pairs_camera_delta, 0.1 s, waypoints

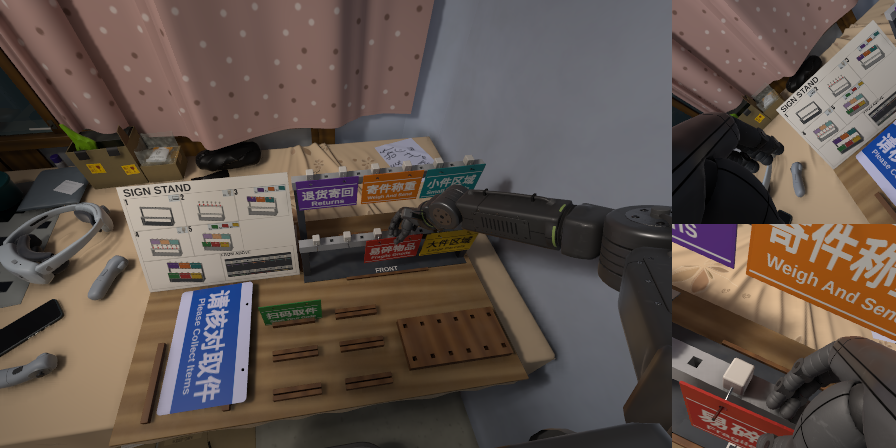R 152 32 783, -33 74 58, -9 -64 77, 18, tips 12 25 104, 20 55 105, 6 56 105, -8 34 59, -18 33 49. L -411 91 235, 0 64 77, 14 76 -64, 81, tips 13 10 103, 18 -89 104, 3 -90 105, -11 -90 102, -24 -88 86. Base. Head -8 50. Camera 821, 0 -64 -77

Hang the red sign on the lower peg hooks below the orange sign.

R: position x=-1 y=-7 z=-11 rotation rx=-0.2 ry=-0.3 rz=-0.2 grip=+4 thumb thumb_x=+0 thumb_y=+0 thumb_z=+0 index index_x=+0 index_y=-1 index_z=+0 middle middle_x=+1 middle_y=+9 middle_z=+2 ring ring_x=+0 ring_y=+1 ring_z=+1 little little_x=+0 little_y=+0 little_z=+0 | L: position x=+0 y=-1 z=+2 rotation rx=-0.1 ry=+0.0 rz=+0.0 | base forward=+1 left=+0 turn_left=+0.0 | head pan=+0.3 tilt=+0.0
